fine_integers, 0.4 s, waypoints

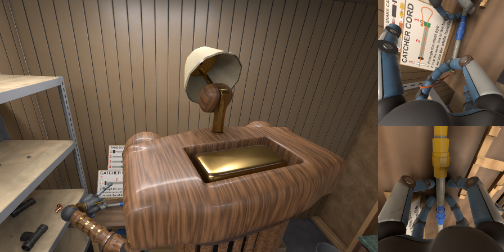R 648 268 23, 0 0 -100, -64 77 0, 50, tips 0 -35 178, 35 0 179, 0 34 178, -35 0 178. L 608 505 143, 73 -43 -53, -63 -72 -29, 0, tips 0 7 163, 121 0 174, 0 -8 162, -121 0 174. Base. Camera -453 298 1127, 86 -33 -39, -33 -94 5
64783,26812,2251,10583,-29529,-22,4993,0,-3512,17842,3494,4,17880,15,3441,17848,-3505,-25,17818,60802,50529,14291,24161,-11309,14770,0,0,704,16274,12092,-4,17435,-15,-805,16248,-12082,0,17433,0,0,0

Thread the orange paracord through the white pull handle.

64702,26646,5338,10584,-29531,-25,4989,0,-3494,17837,3557,11,17876,4,3504,17844,-3553,-10,17824,59405,51113,14423,24884,-12784,14529,0,0,419,16027,12163,-4,17458,-11,-343,15900,-12086,0,17428,-7,-6,-2
